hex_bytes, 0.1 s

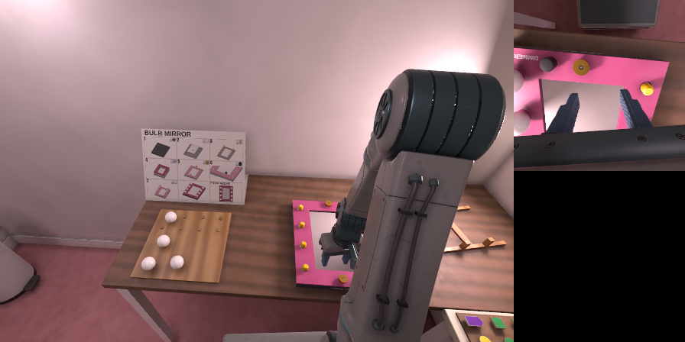R 234 684 362, 1 100 0, -99 1 -10, 54. Base. Camera 782, 0 67 75, 100 0 0

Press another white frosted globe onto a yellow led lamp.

7D192E8067F37FD802828800800800
